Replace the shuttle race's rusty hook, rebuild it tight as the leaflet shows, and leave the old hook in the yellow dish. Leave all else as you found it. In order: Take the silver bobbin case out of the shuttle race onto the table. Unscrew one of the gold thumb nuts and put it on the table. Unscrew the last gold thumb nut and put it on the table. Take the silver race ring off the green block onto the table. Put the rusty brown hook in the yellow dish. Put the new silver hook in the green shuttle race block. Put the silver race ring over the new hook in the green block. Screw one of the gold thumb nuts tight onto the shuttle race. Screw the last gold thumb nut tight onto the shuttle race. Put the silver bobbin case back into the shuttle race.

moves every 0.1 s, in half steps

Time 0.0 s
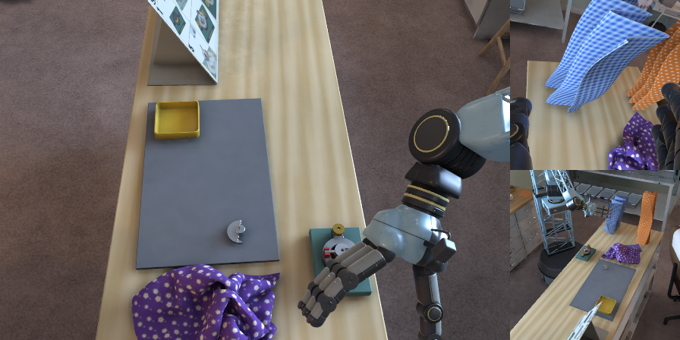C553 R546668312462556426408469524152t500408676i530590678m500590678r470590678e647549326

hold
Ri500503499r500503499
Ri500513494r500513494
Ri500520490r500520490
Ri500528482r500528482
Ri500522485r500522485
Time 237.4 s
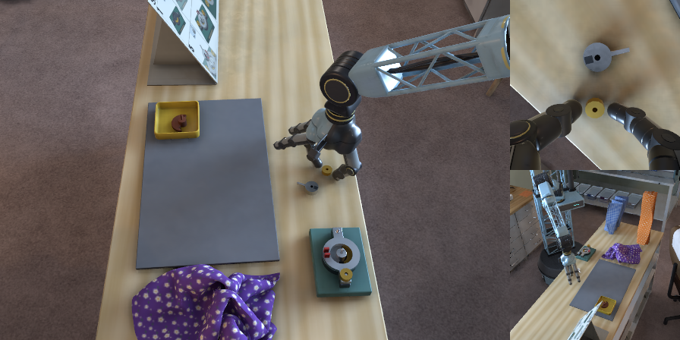C553 R550729431500600501422500563031t500472676i530624657m500526678r470625657e626596372

Rt500504500m500495500
Rt500504500m500495500
R500488496500496500500t500504500m500495500
R501470486500488500500t500504500m500495500
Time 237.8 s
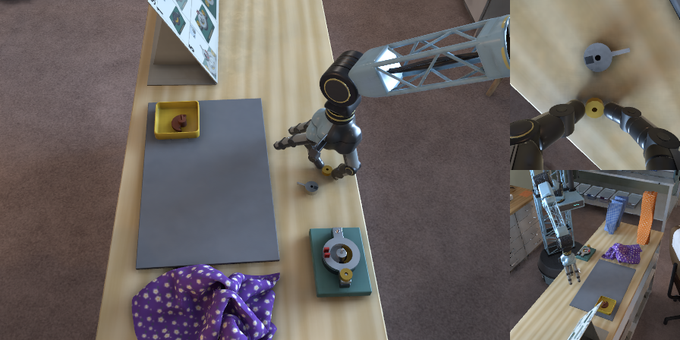C553 R550729430501600501422500562022t500476676i530624657m500521678r470625657e626595371

R501456461500464500500t500501500m500497499
R501458421500430500500t500504498i500496504m500492496r500497503
R503464395500406500500t500508497i500493506m500486494r500493506
R502468382500394500500t500509497r500493506e540452482
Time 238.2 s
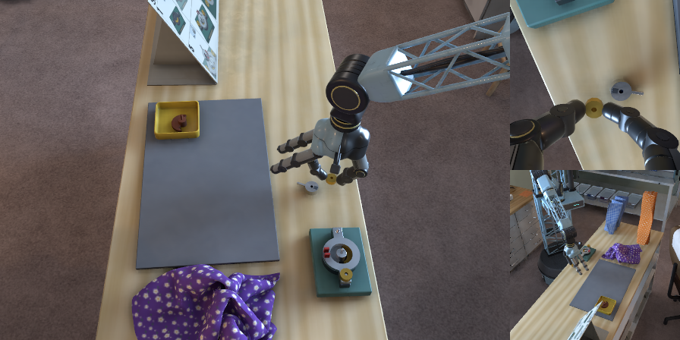C553 R550720415500600501402500520019t500476676i530622659m500519677r470622659e632585367

R503472379499390498500t500509497i500492506r500492506e540462485
R501474380499392498500t500509497i500492506m500487496r500492506e533468486
R500476394497406499500i500492506r500492506
R502482418497426499500i500492505r500492505
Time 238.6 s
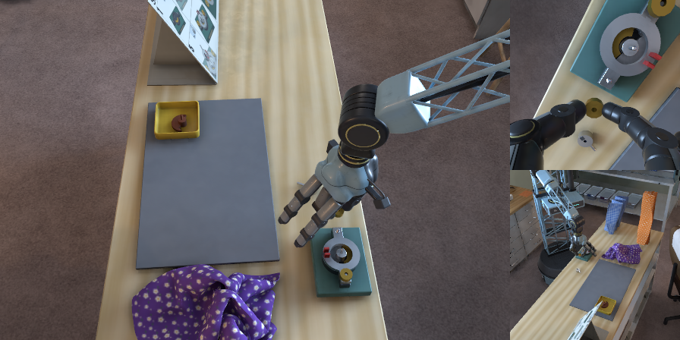C553 R550715392500600502413501451018t500477675i530614666m500518677r470614666e640577363

R502490451497454499500i500492505m500487495r500492505
R499496478497482499500i500492505r500492505
R500500496499496498500i500492505r500492505
hold
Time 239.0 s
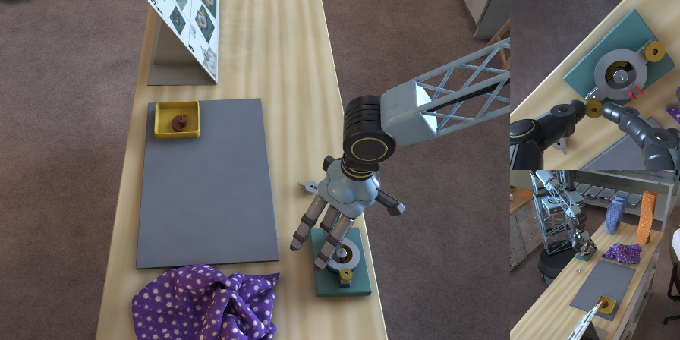C553 R550713383500600501431501428018t500477675i530603673m500518678r470604672e641576362

hold
R498504501
R497510499
R499512498
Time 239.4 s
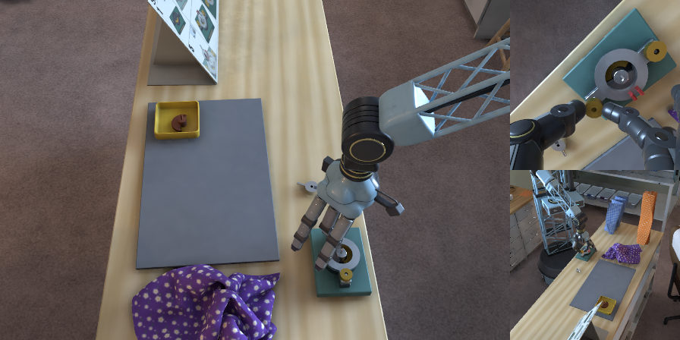C553 R550714383500600501431501428018t500477675i530600675m500518678r470600675e640576363

R500510500
R500508500
R500508500
R500508500
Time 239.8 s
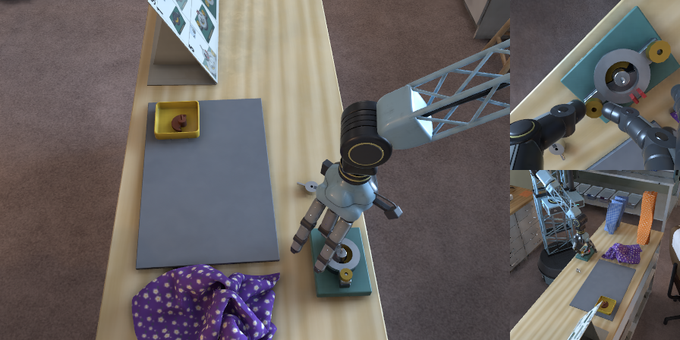C553 R550716383500600501431501428018t500477675i530600675m500518678r470600675e639577363

R500508500500504500500
R500504500500524500500
R500502500500548500500
R500500500500572500500
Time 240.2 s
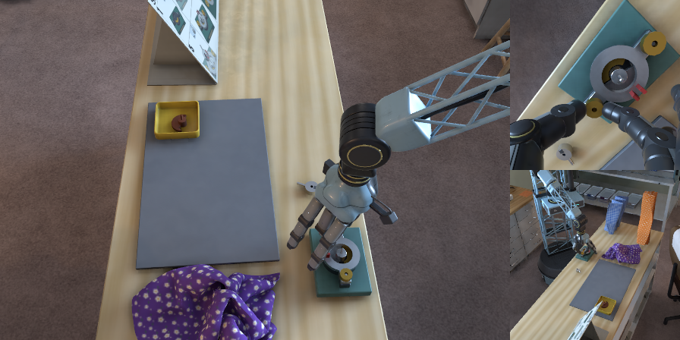C553 R550717383500600501419501442018t500477675i530600675m500519678r470600675e637577361

R500500500500588500500e479482471
R502500499500594500500
R500500500500596500500
R500500500500596500500
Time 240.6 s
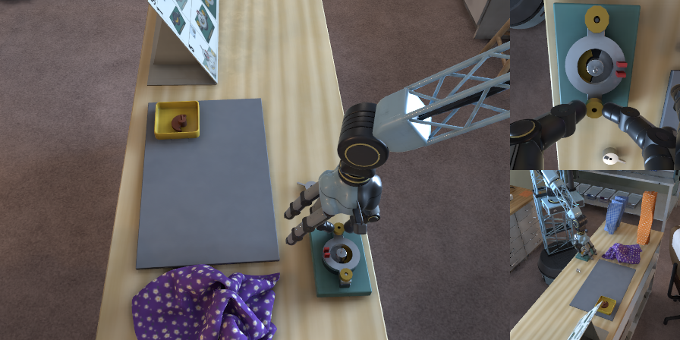C553 R550718384500600500400500508018t500477675i530600675m500519678r470600675e632573354

R500500500500596500500
R500500500500596500500
R500500500500596500500e476488465
R500500500502598499500
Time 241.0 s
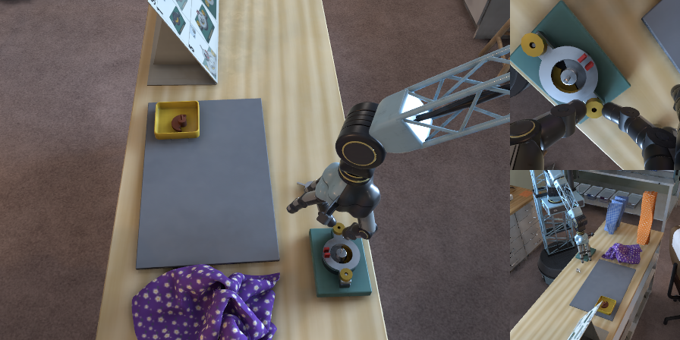C553 R550717384500600500431500573018t500477675i530600675m500519678r470600675e626570346

R500500500502600499500
R499500498500600500500
R500500500501600502500e477494467
R500500500500600500500
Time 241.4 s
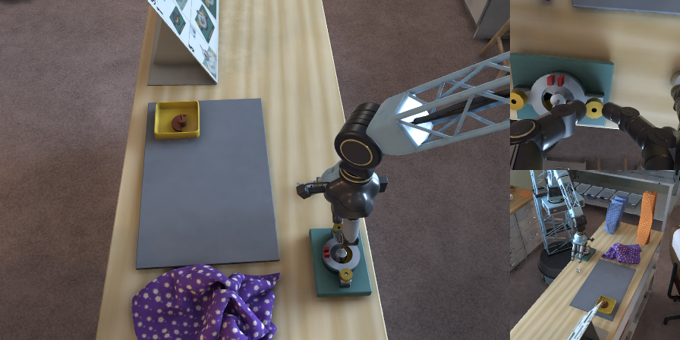C553 R550718383500600500501500600018t500477675i530600675m500518677r470600675e620568338

R500500500500600500500
R500500500502600499500
R500500500502600499500
R498502501500600500500
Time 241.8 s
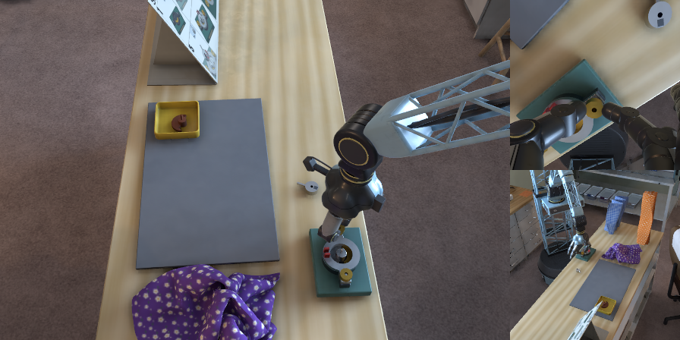C553 R550717383500600500563499578018t500477675i530600675m500519678r470600675e613567330

R500502500500600500500e475504468
R500500500502600499500
R500500500502600499500
R500502500500600500500
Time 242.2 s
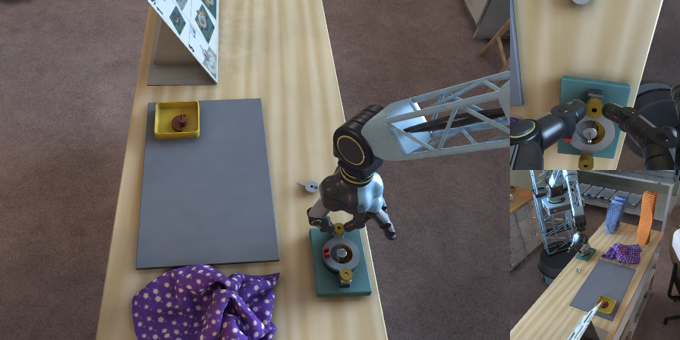C553 R550717383500600501600500503018t500477675i530600675m500519678r470600675e607568322

R500502500500598500500
R500500500500586500500
R500502500500566500500e470512467
R501502502499540498500
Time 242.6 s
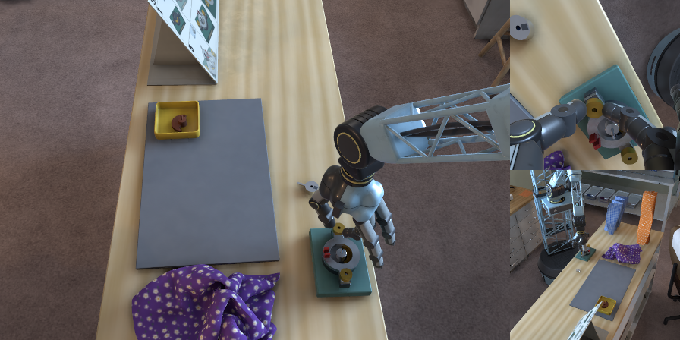C553 R550718383500600500581500442018t500477675i530600675m500519678r470600675e601570314

hold
R501500502502502499500
hold
Ri500499500m500488496
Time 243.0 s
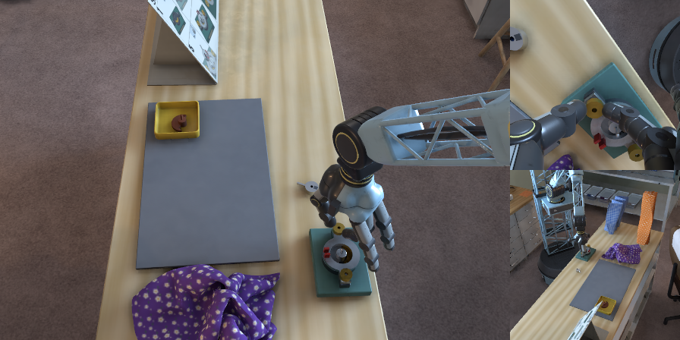C553 R550717383500600501577500436018t500478675i530600675m500519678r470600675e600571312

Rt500503499m500495498
Rt500499500i500501500m500500501
Ri500501500m500501500
Rt500499500
Rt500499500m500500499
Rt500498500m500501499
Rt500495500m500504500
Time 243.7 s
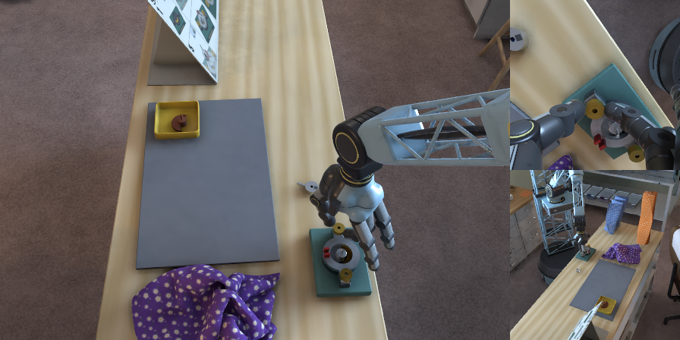C553 R550718383500600501577500437022t500476675i530600675m500521678r470600675e600571312

Rt500496500m500504500
Ri500504497m500504500r500504497
Ri500513492r500514491
R500500500500484500500i500514491r500519487
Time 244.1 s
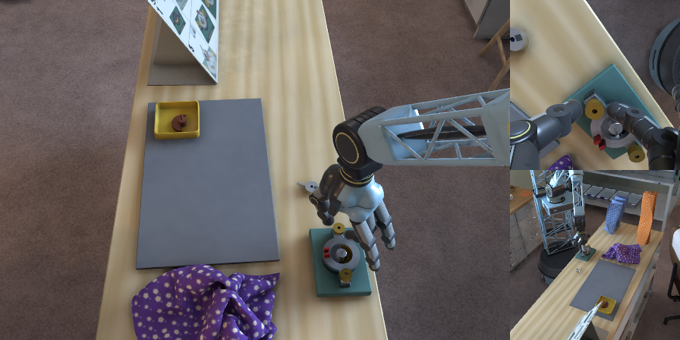C553 R550718383500600501577500437030t500472675i530603672m500525678r470604672e600571312

R500500500500460500500i500515489r500516489
R500500500500434500500i500512491r500512491
R501500502500414500500i500511491r500508494
R501500502500402500500
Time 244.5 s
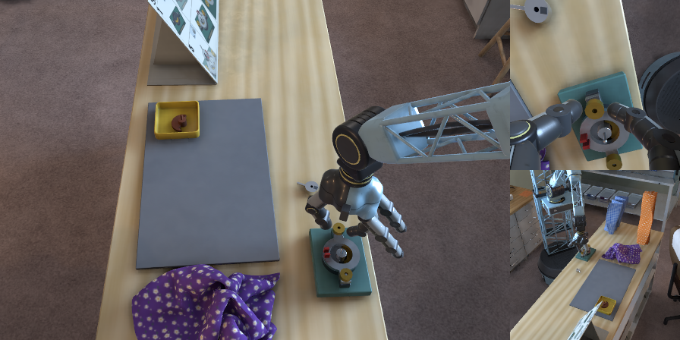C553 R550718383501600501598500478031t500472675i530621660m500526678r470622659e603569317

R500500500498400501500i500504497r500502498
R500498500498400501500r500501499
R500498500500400500500r500502498
R500498500500400500500r500503497
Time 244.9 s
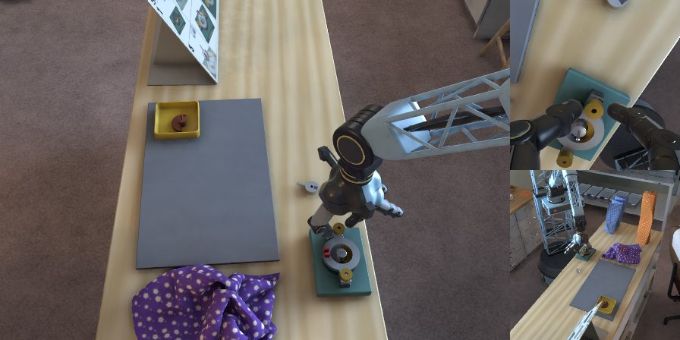C553 R550718383500600501585499552031t500472675i530625657m500526678r470622659e610568325

R500500500500402500500
R501500502500402500500r500503497
R500500500500400500500
R500500500498400501500r500504496e534502543
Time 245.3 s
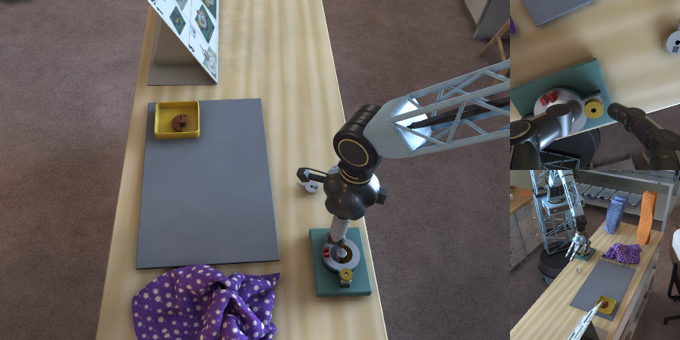C553 R550717384500600501525499597031t500472675i530625657m500526678r470622659e615567332

R500500500498402501500
R501498502500402500500
R499498498500400500500
R502500499500400500500
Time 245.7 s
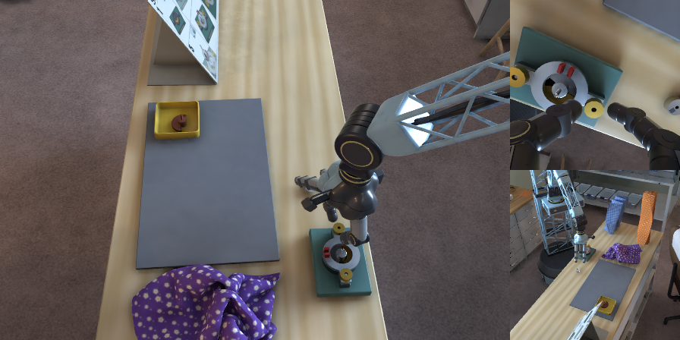C553 R550717383500600501451499587031t500472675i530625657m500526678r470622659e622568340

R503500501500402500500e532510544
R500500500499402498500
R500500500499402498500
R500500500498402501500
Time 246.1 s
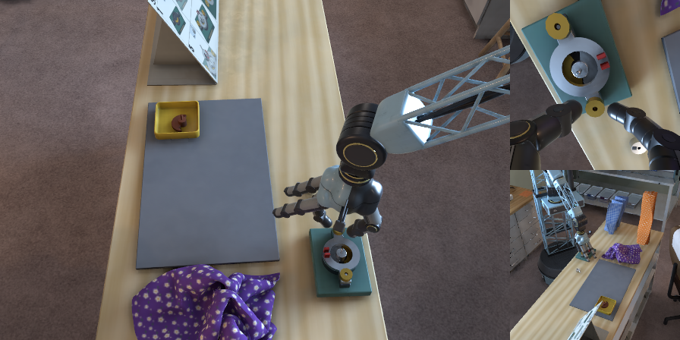C553 R550717384501600501405500530031t500472675i530625657m500526678r470622659e628570349

R502498499498404501500
R502500499500406500500
R500502500500406500500
R500500500500414500500
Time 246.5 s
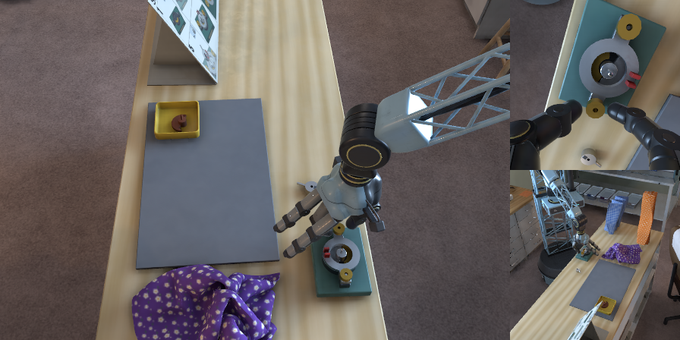C553 R550717383500600501409500459031t500472675i530625657m500526678r470622659e634573356

R501498502500430500500e523518533
R500500500500456500500
R500500500500482500500
hold
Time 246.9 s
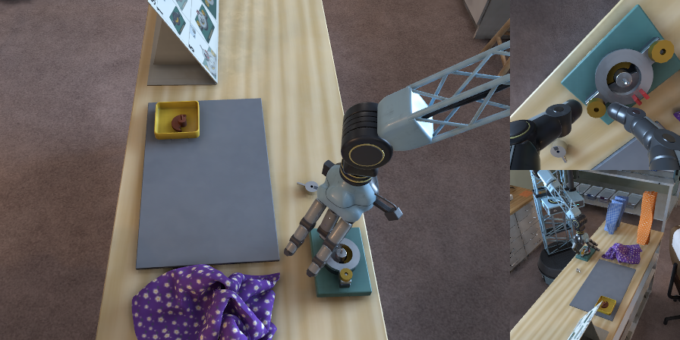C553 R550717384500600501430501429031t500472675i530625657m500526678r470622659e638576361

hold
hold
Rt500502500m500498500r500503497
R500502500t500504500m500496500
hold
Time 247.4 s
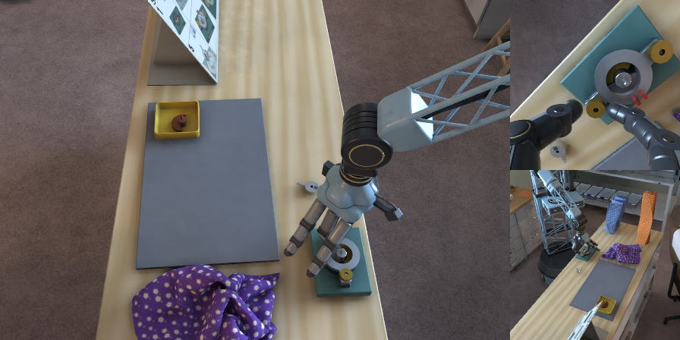C553 R550717383500600501429501429029t500472675i530625657m500525678r470622660e638576361

Rt500504501m500496501r500503497
Rt500504501m500496501
Rt500504500m500495500
Rt500505500m500501500
Rt500501500m500497499
Rt500504498i500498502m500492497r500503498
